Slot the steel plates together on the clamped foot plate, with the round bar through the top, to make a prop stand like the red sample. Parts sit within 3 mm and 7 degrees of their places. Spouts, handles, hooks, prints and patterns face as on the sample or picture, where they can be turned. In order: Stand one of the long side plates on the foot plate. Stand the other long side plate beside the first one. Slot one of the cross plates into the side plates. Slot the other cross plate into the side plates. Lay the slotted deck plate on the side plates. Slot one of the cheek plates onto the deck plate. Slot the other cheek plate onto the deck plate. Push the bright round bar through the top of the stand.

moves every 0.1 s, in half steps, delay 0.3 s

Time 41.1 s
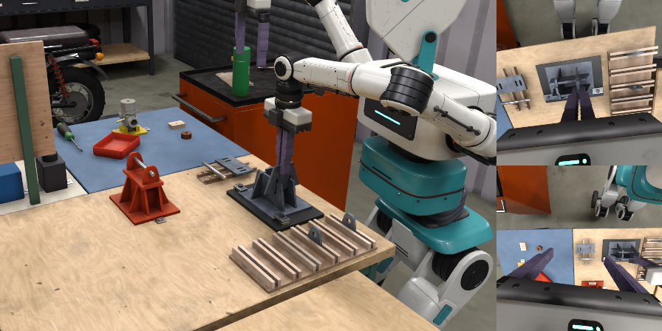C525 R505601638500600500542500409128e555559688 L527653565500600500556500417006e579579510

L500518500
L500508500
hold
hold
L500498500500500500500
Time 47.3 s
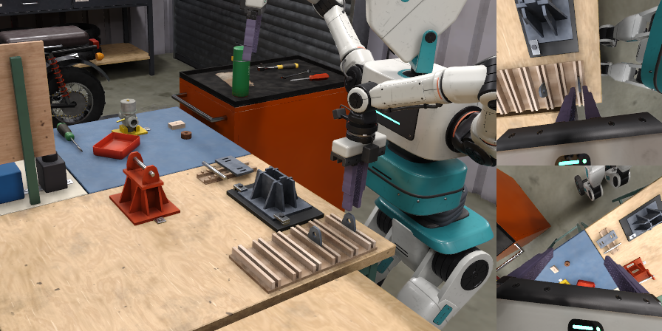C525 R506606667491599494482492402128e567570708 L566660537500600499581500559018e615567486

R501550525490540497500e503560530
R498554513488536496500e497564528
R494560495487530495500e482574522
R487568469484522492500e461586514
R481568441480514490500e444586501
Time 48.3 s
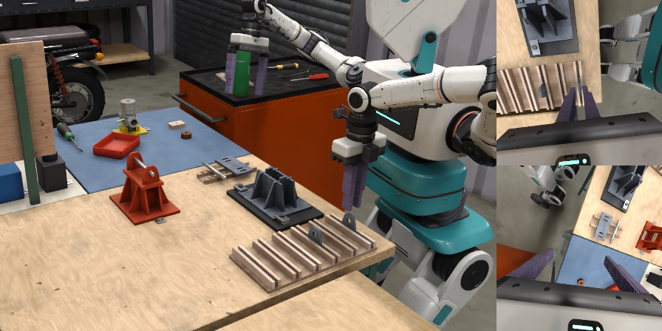C525 R502637661493596473432476431128e559609721 L566660537500600499581500559018e615567486

R499514430493498487500e455504469 Le502500501
R500512433497498487500e458496468 Le504500502
R502508438501498489500e461488467 Le504500500
R502504443504498493500e463482468 Le502498501
R504504448505498494500e470474467
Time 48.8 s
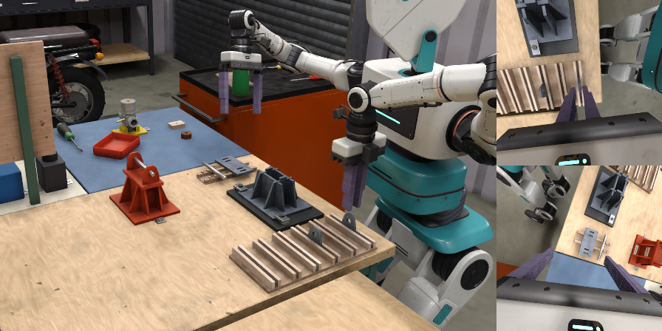C525 R501643639505594466431479431128e542618711 L566660537500600499581500559018e615566487

R503502454509500496500e471468468
R502500461510500498500e475468470
R501498467512502499500e478464469
R497498474513504500500e483460471
R496496480513506502500e488456474
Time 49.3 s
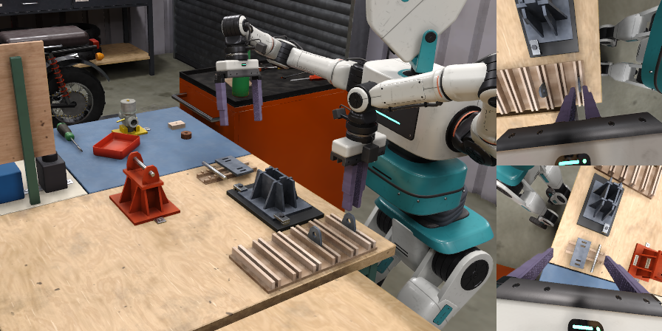C525 R501644624511595472430488429128e532612701 L566660537500600499581500559018e616566487

R496496487512506504500e493460479
R493494492513506505500e494460477
R491494495513508505500e497460479
R492492498513508505500e502460483
R492492503511508505500e503464486
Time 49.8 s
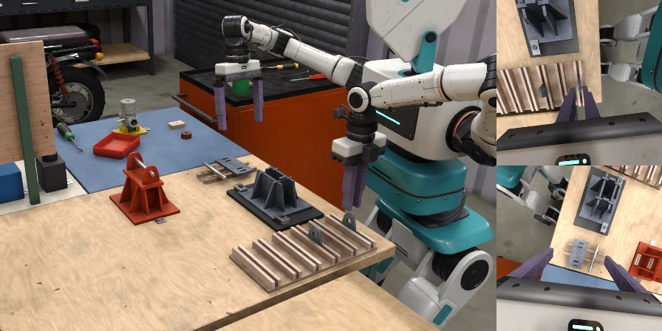C525 R501643619509598484427495431128e528601694 L566660537500600499581500559018e616566487

R491492504511508505500e505468489
R491492504509508505500e505472489
R491492504506506505500e506476492
R493494505506506505500e505480494
R495496506505506503500e504484496
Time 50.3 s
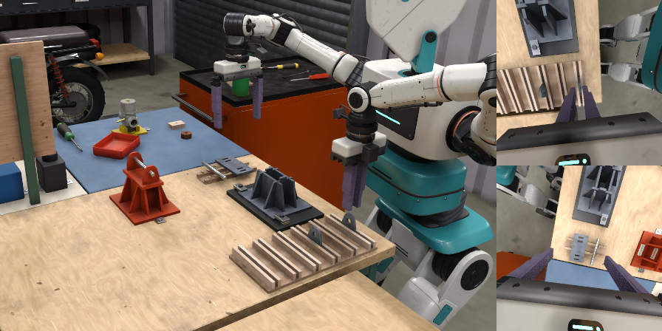C525 R498641619504600495422500437128e528590689 L566660537500600499581500559018e616566487

R496496504504504502500e503488495
Re502492496
hold
hold
R500514500500500500492
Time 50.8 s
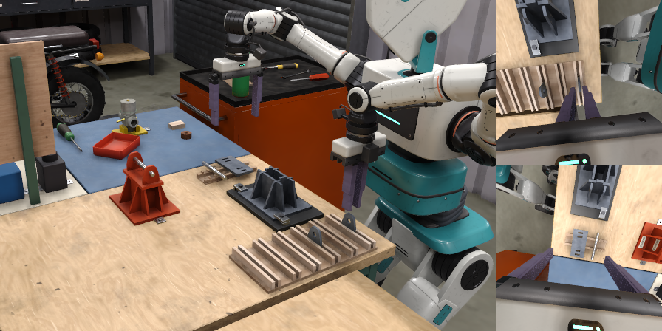C525 R496640620500600500419500441128e529585687 L566660537500600499581500559018e616566487

R500534500502500501472
R499562502
R499584502500500500460
R500594500500500500460
R500590500499500502460
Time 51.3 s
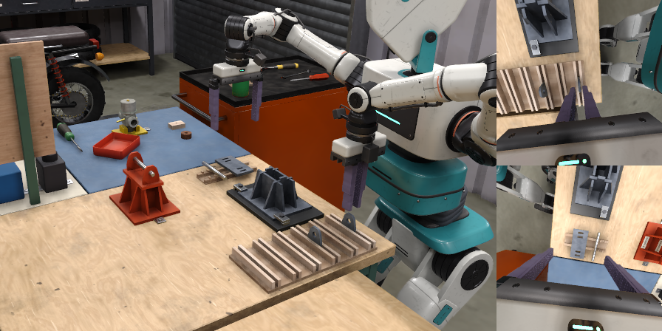C525 R496645620500600501419500441128e529586687 L566660537500600499581500559018e616566487

R500568500e496520504
R500542500e497508501
R500520500 Le501506494
hold
hold
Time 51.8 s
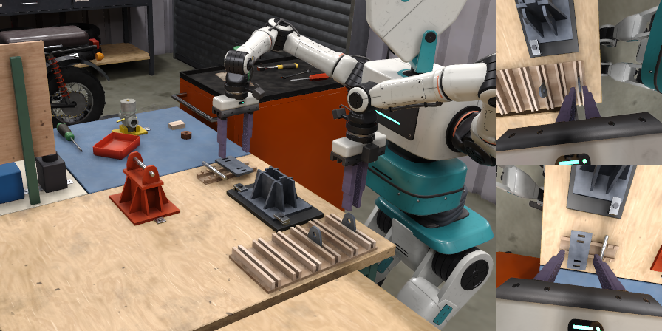C525 R496667620500600500419500441072e527594689 L566660537500600499581500559018e616566487

hold
hold
R500516500501500498500
R502532501499502497500
R502536501
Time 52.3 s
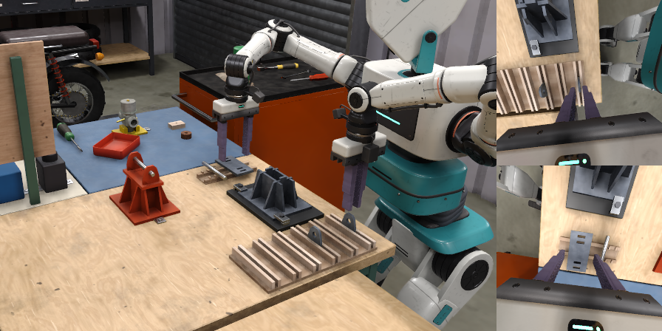C525 R496669620499600500419500441072e527595689 L566660537500600499581500559018e616567486

R500528500500500500500
R501516498
hold
R500500500
R499500502500500500460
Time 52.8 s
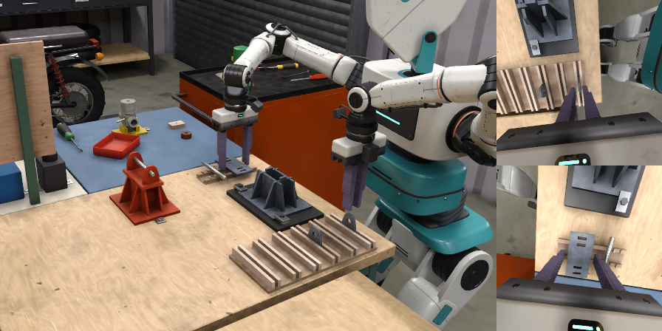C525 R497676621501600500419501442072e526597689 L566660537500600499581500559018e615567486

R500500500500500500460
R500500500500500500460
R500500500500500500460
R500500500500500500490
R500500500500500500490
R500500500500500500490
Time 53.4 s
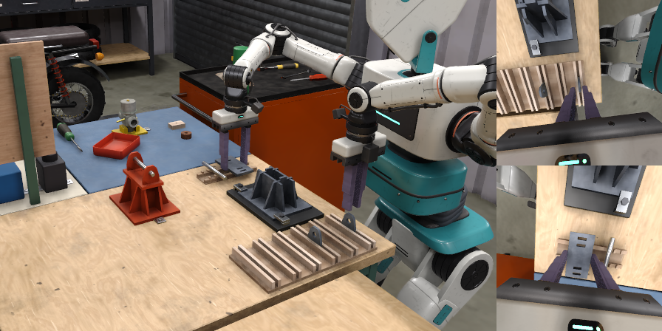C525 R497676620500600500419500442058e525598689 L566660537500600499581500559018e615567487

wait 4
R500484500
R502466496
R511444474e501468485
R523428454500502500500
R535432435
R541444422
R546452418
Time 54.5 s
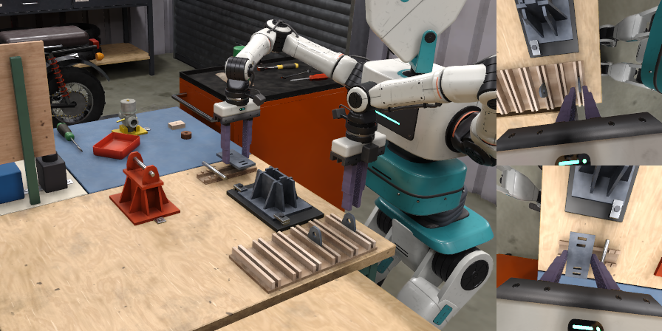C525 R499668617501600500419501442058e526594688 L566660537500600499581500559018e615567487

R546454418499502502500
R544456417e496460428
R544456417e502460425
R545458415e503468423
R546466418498502499500e506474422
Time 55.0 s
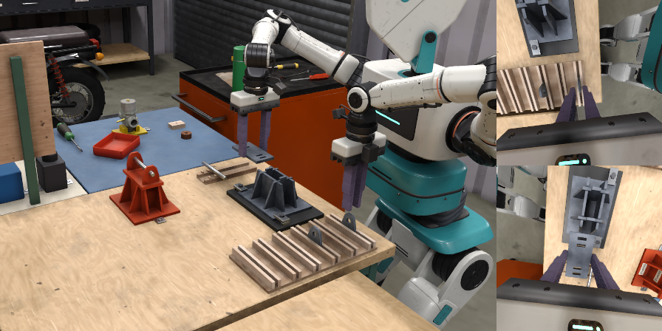C525 R510654596500600501418501443058e523584671 L566660537500600499581500559018e615567487

R541490427e504484430
R532516440e500498442
R516532468e497508467
R505532491e495510488
R500518500
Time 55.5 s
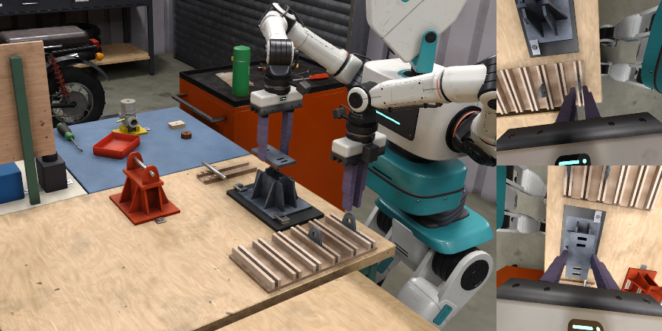C525 R522647574500600500417501444058e523576650 L566660537500600499581500559018e615566487

R499504502500500500500
hold
hold
hold
R500502500
R500508500
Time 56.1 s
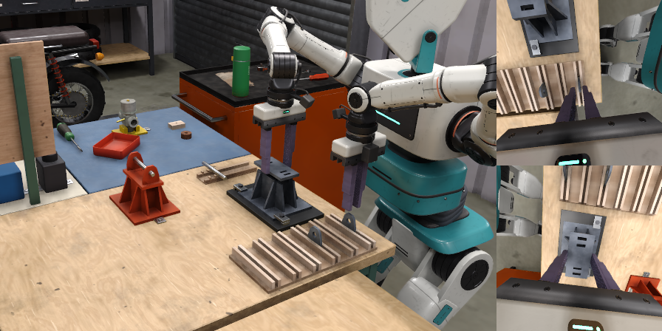C525 R524653571501600500417501444058e522578646 L566660537500600499581500559018e615566487

R502510501
R502508501
R500506500
R500506500
R500504500
hold
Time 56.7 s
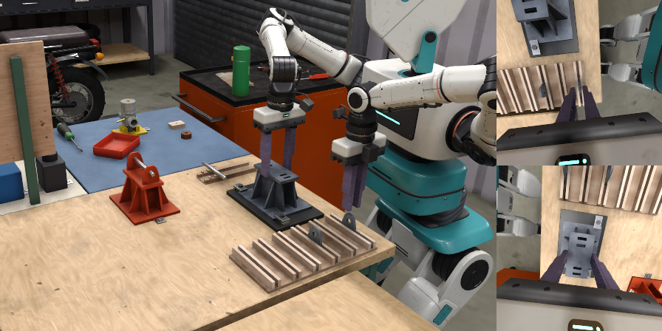C525 R524656571501600500417501444058e522579646 L566660537500600499581500559018e615566486

hold
R500502500500500500514
hold
hold
hold
hold
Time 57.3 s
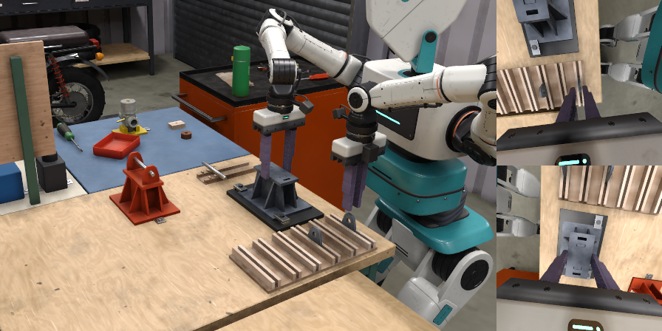C525 R524657571500600500417500444058e522579645 L566660537500600499581500559018e615566486

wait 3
R500482500 L500510500502504501500
R496466504500500500488 L501522498502508501500
R475468528 L501532498500508500500
R451482553500500500484 L500538500
R434504570e496512565 L499532502
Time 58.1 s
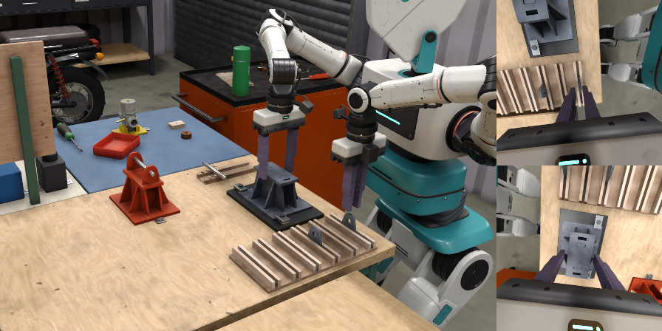C525 R524656571501600500417500444072e522579646 L566661537500600500582500558018e615567486

R428520576500500500493 L500522500500498500482
R428526576 L500510500
R428530576502500501493 L500502500500500500500
R428530576
R428530576502498501493e504526549 L500500500
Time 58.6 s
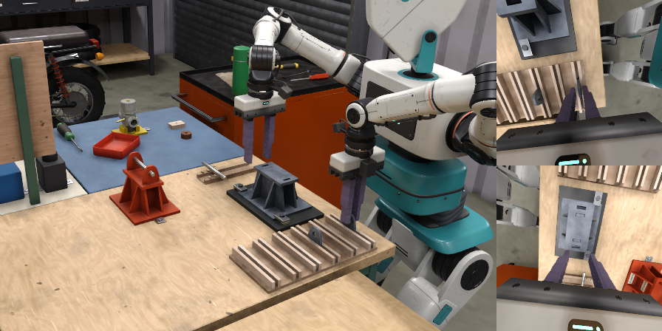C525 R510653585501600499417500444049e521581660 L566669536500600500583500555018e611570486

R428530576e505522543
R428528576500500500494e505524538
R429528574e503526533
R434528570501500503497e503524526
R448520554e501516516
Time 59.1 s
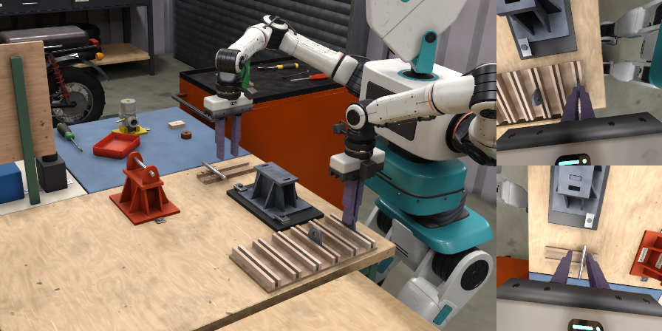C525 R490662606501600500418501443035e521590674 L566669536500600500583500555006e611570485

R467514535e499510506
R483506516
hold
hold
R500500500500500500500
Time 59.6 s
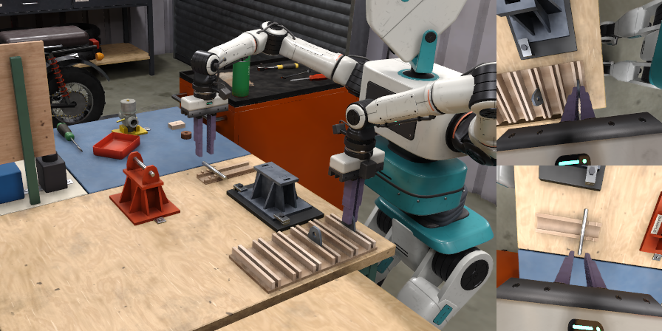C525 R474668623500600500418500443026e522595681 L566669537500600500583500555006e611570486

R500500500
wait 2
L500482500
L500464500500502500500
L500446500500514500500
L500436500500526500500e525486499
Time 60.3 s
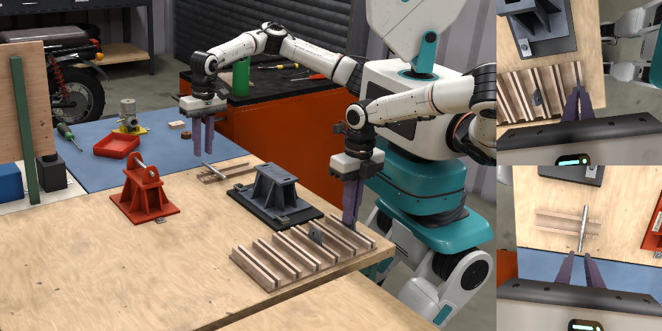C525 R474668623500600500418500443026e522595681 L567669536500600500583500555006e611570485

L499442502500532500500e520488501
L496454504500536500500
L487464512500536500500
L479468519500536500500
L471474526500536500500
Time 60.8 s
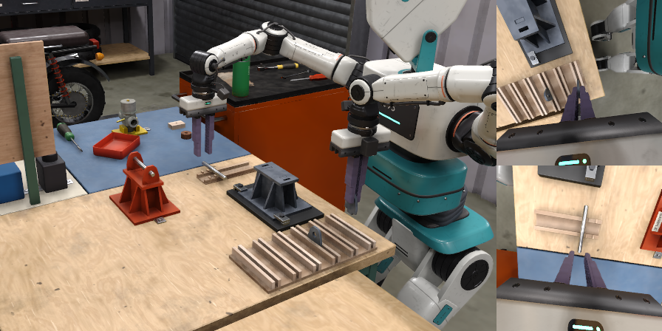C525 R474668623500600500418500443026e522595681 L566654537500600500593500537006e617567485

L461478532500536500500
L452482543500538500500e448494536
L445486551500538500500
L444490553500536500500
L443492550499534502500
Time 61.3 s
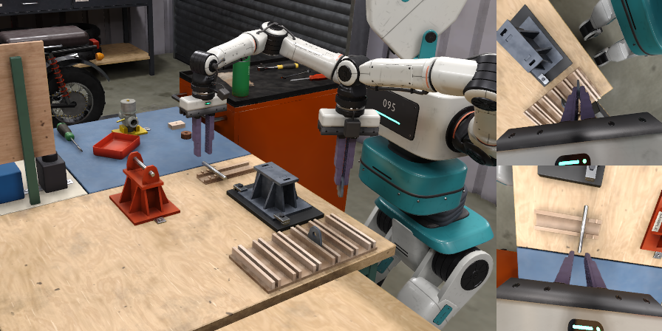C525 R474668623500600500418500443026e522595681 L558646543500600500600500503006e610567488

L444494548501536503500
L447494547502536501500
L448494545502536501500e456512547
L447494547499538502500
L442494553499536502500
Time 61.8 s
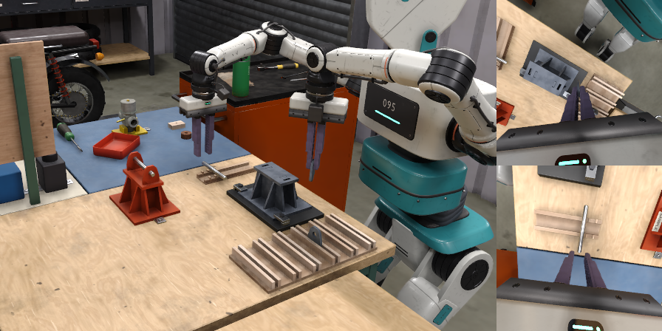C525 R474668623500600500418500443026e522595681 L543644558500600500595500467006e594569501

L435494557502532501500
L435496557502534501500
L442498553499536502500
L454500542499536502500
L468502529501534503500
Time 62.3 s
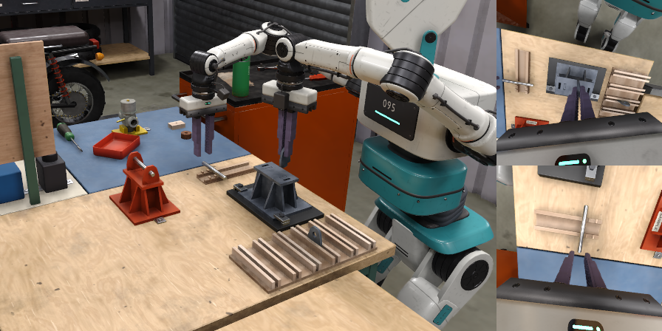C525 R474668623500600500418500443026e522595681 L527642572501600500578500438006e580574516

L481510515501524503500
L493516505500514500500
L497514501500506500500
hold
hold
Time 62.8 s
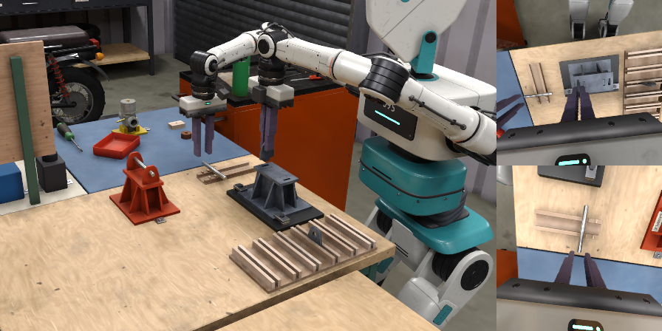C525 R474668623500600500418500443026e522595681 L517644581500600500557500418006e573580530

hold
hold
L499504497
L499508497
L499512497
L500512500
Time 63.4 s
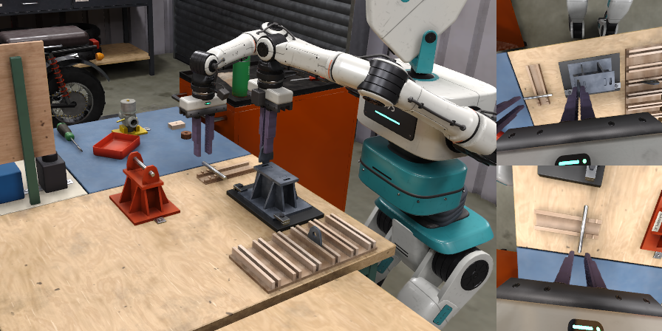C525 R474668623500600500418500443026e522595681 L517645581500600500556500417006e572581530

L500510500e500498500
L500512500e500498500
hold
hold
L500502500500500500512
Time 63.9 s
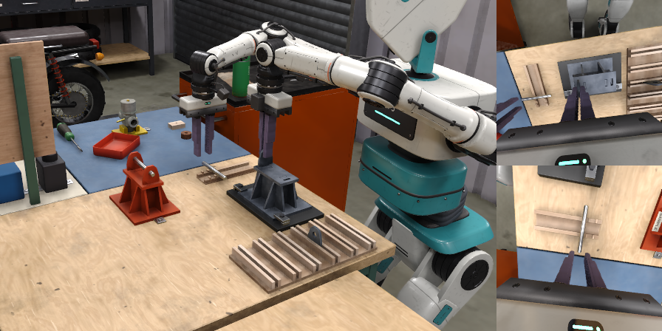C525 R474668623500600500418500443026e522595681 L517648580500600500556500417006e572582529

hold
hold
hold
hold
hold
L500484500
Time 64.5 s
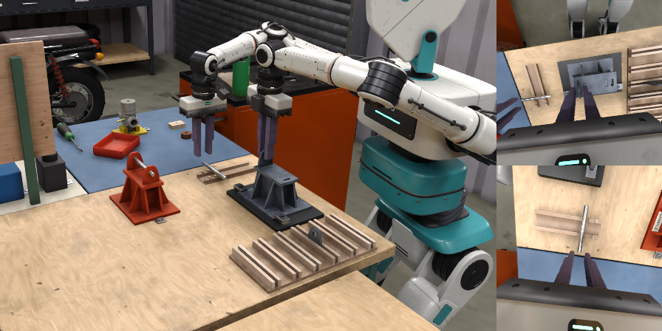C525 R474668623500600500418500443026e522595681 L517649580500600500556500417018e572582529

L500468500500498500500
L500458500500488500500
L501458498500476500500
L505472491500468500500
L509486482500464500500
L513498471500464500500
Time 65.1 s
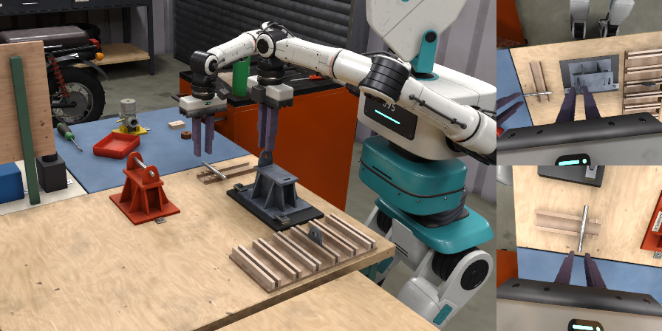C525 R474668623500600500418500443026e522595681 L517642580500600500561500421018e573580530

L517506462500464500500
L523512449500464500500e523484449
L527518437500466500500e530484441
L529522434500466500500
L530524437501468498500
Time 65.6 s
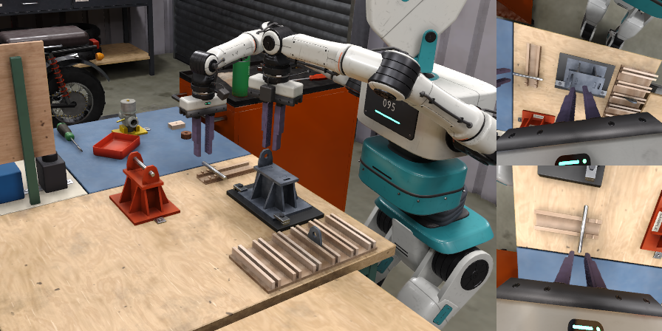C525 R474668623500600500418500443026e522595681 L520640573499600500584500446018e576576524

L528522440501466498500
L525520446500464500500
L524520447498466499500
L524520447498466499500e531492466
L523520446500464500500
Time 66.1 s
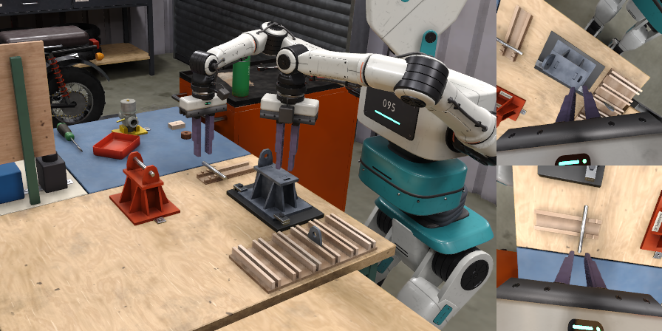C525 R474668623500600500418500443026e522595681 L528646555500600500597501477018e585574508

L523520446500464500500
L524520447501464498500
L524520447501464498500
L524520447500466500500
L524520447498466499500e533496474
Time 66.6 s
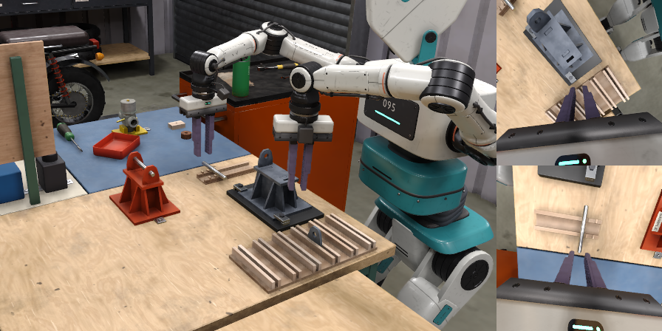C525 R474668623500600500418500443026e522595681 L535652541499600500599501511018e594572497

L523520446498464499500
L522518448500464500500
L520516456500470500500
L515512470500480500500
R500500500 L508508484498490499500
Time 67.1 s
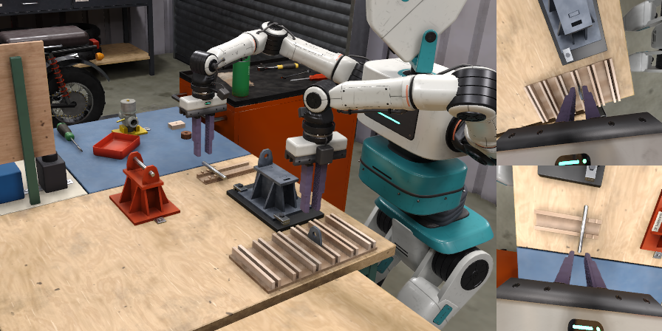C525 R474668623500600500418500443026e522595681 L542658526500600500590500544018e603573488

L503502495498496499500
hold
hold
hold
L498510499
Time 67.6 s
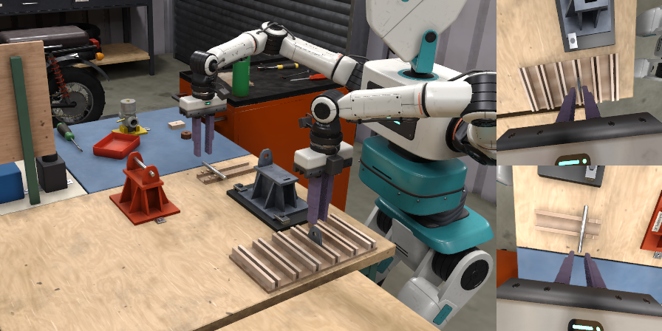C525 R474668623500600500418500443026e522595681 L544660520500600500583500556018e608574484

L500522500500498500500
L500534500
L500538500
L500532500
L500522500e495502502
L500510500
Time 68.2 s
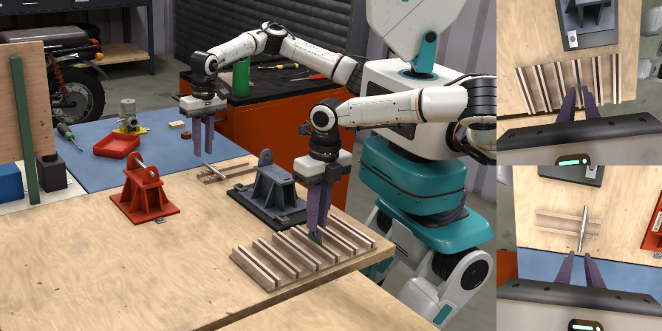C525 R474668623500600500418500443026e522595681 L544665520500600500582500557018e606575484

hold
hold
L500500500500500500482
hold
hold
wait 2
